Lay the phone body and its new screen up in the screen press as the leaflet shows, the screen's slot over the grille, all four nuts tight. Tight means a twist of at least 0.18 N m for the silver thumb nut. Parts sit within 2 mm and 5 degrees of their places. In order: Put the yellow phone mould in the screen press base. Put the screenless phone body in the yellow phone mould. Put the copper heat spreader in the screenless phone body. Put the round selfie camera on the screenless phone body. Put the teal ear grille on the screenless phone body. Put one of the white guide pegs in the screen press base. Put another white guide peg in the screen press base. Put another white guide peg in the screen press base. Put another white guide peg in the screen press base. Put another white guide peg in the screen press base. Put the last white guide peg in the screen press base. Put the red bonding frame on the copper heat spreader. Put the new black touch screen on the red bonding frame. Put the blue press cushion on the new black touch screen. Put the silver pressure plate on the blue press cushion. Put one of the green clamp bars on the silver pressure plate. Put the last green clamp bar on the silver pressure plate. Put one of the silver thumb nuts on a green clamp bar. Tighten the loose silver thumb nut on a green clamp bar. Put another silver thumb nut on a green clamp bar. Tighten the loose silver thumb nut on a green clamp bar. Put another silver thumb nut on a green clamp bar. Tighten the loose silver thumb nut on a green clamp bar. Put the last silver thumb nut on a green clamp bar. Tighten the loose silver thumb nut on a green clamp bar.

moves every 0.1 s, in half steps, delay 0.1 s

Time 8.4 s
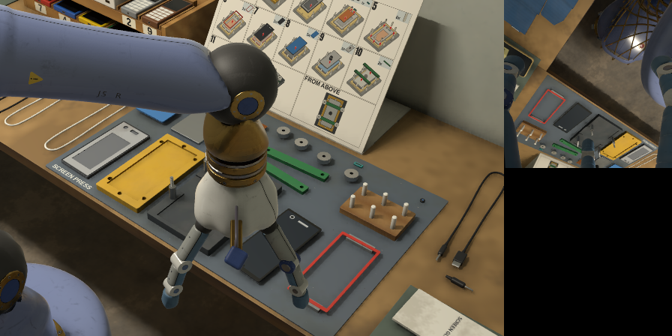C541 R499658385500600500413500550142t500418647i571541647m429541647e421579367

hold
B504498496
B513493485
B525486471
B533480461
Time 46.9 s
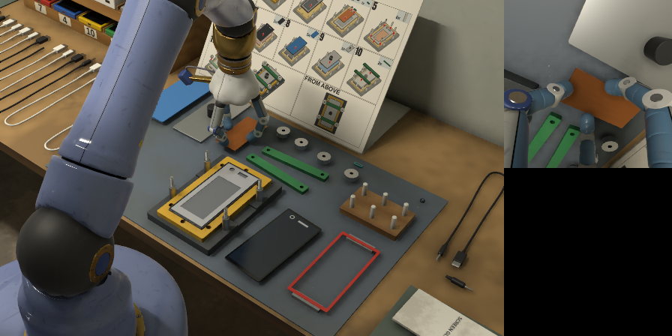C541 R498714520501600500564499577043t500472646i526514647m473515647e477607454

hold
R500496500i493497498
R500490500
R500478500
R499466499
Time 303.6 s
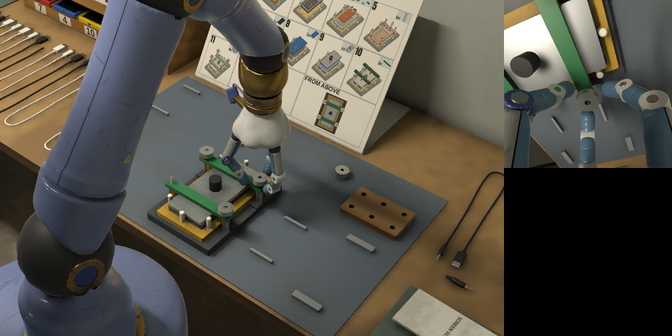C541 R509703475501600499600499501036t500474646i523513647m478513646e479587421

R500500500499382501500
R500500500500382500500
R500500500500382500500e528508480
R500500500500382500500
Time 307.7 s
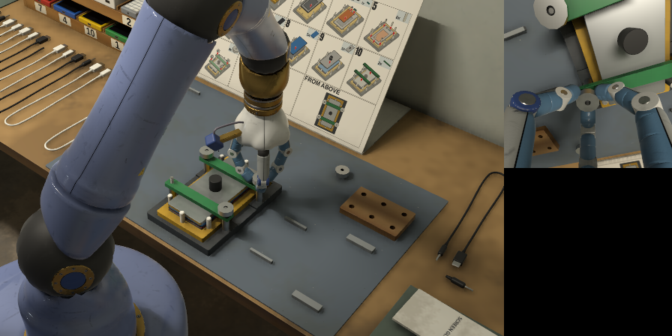C541 R509703475500600500506500600020t500482645i515508646m484509646e487589416

R500498500500618500500
R500498500500620500500
R500498500500620500500
R500498500500618500500
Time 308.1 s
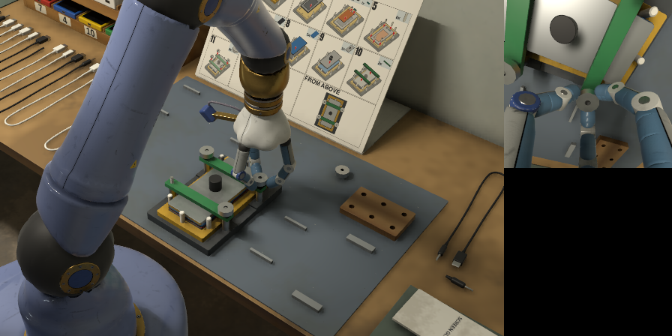C541 R509703475500600499580500560020t500482645i515508646m484509646e482588420

R500498500499618499500
R500498500499620499500
R500498500501618499500e484498509
R500498500501618499500
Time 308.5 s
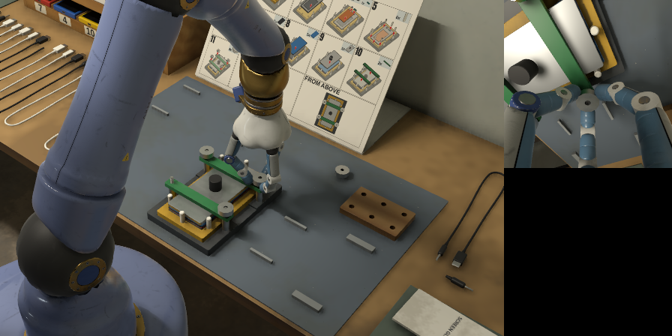C541 R509703475500600499598499478020t500482645i515508646m484509646e477587423

R500498500501620499500
R500498500500620500500
R500498500500620500500
R501498501500592500500
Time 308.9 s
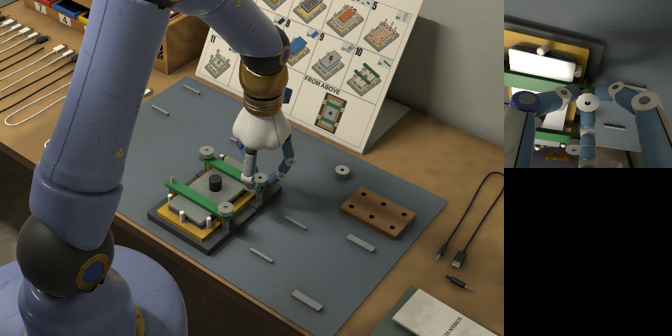C541 R509703475500600500547499412020t500482645i515508646m484509646e474586425

R500498500500548500500
hold
hold
Rt500506498i491496496m508494496
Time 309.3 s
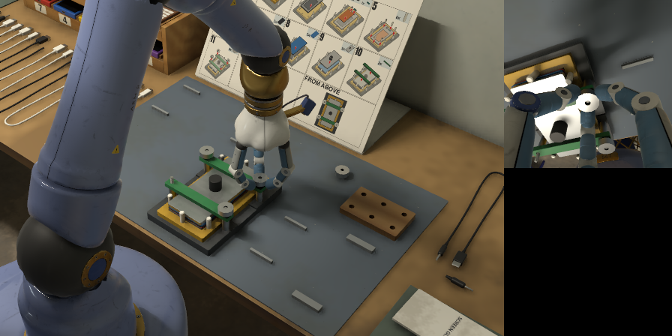C541 R509703475500600500506500400020t500482645i515508646m484509646e472586427

Rt500502499i497499499m503498499
Rt500499500i501500500m500501500
Rt500499500i501501500m499501500
Rt500498500i501501500m499501500
Rt500498500i502501500m498501500
Rt500496500i503502500m497502500
Rt500498500i504502500
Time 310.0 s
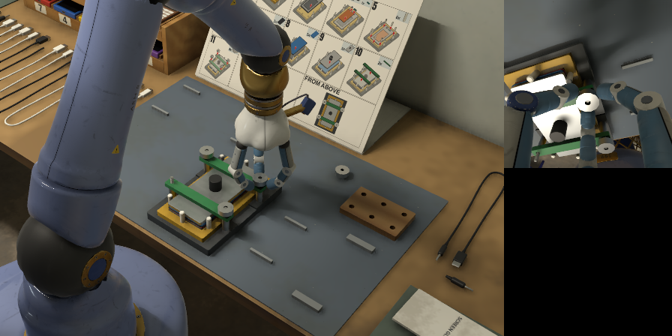C541 R509703475500600499506499400026t500479646i518510646m481511646e472586427

Rt500498500i503502500m497501500
Rt500498500i503502500m498501500
R500500500499492499500
R500500500500452500500
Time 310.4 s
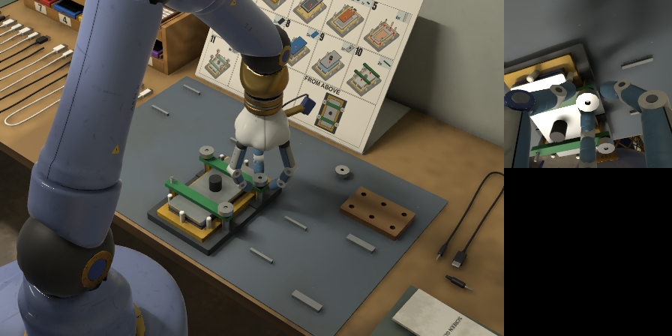C541 R509703475500600499507499400034t500475646i522512646m478512646e472586427

R500500500500408500500
R501500499500386500500t500499501e520500484
R500498500500382500500
R500498500500382500500
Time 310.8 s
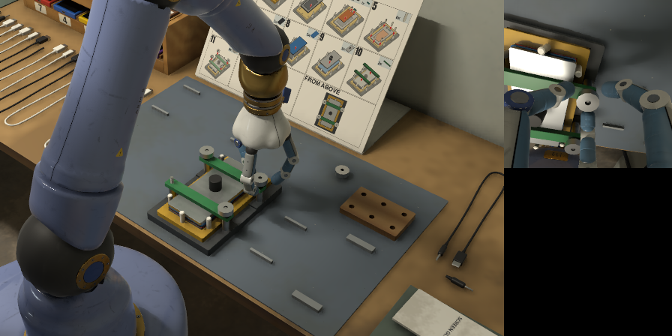C541 R509703475501600499566499425035t500474646i522513646m478513647e474587425

R500500500500382500500
R500500500499380501500
R500500500499382501500
R500500500500380500500e525504482
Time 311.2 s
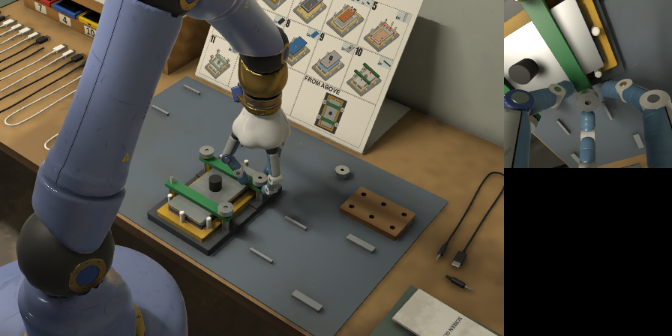C541 R509703475501600499600499501036t500474647i522513646m478513647e478587423

R500500500500380500500
R501500499499382501500
R500500500499382501500
R500498500500382500500
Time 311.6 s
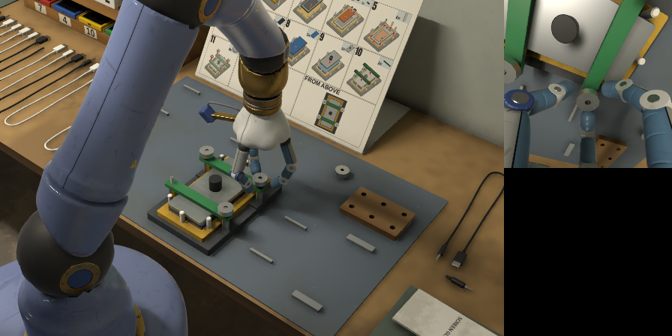C541 R509703475501600499564500577036t500474647i522513646m478513647e482588419

R500498500500380500500
R500500500499382501500e532512481
R500500500499380501500
R500500500500380500500
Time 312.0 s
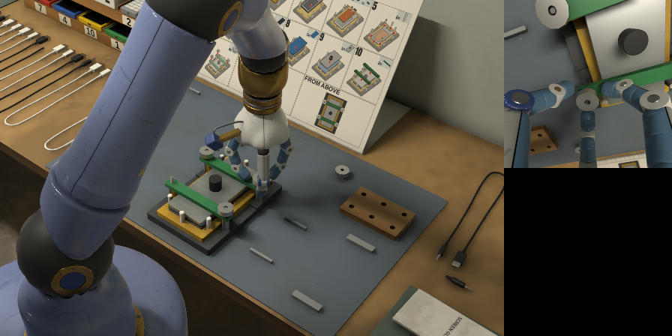C541 R509703475501600499483501599036t500474647i522513646m478513647e488589416

R500500500500382500500
R500500500499382501500
R500500500500382500500e539520477
R500500500500382500500
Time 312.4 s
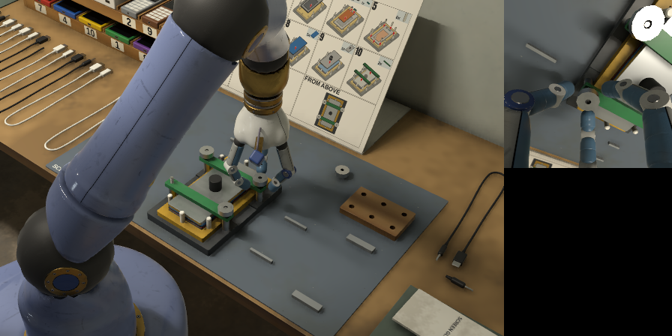C541 R509703475501600499414501551036t500474647i522513646m478513647e494592412

R500498500500382500500
R500498500500382500500
R500500500500382500500
R500500500500382500500
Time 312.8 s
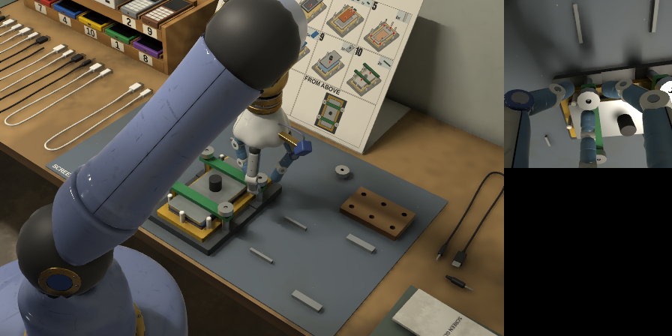C541 R509703475501600499403501478036t500474647i522513646m478513647e502597407

R500500500500388500500e539536480
R500500500500430500500
R500500500500474500500
hold
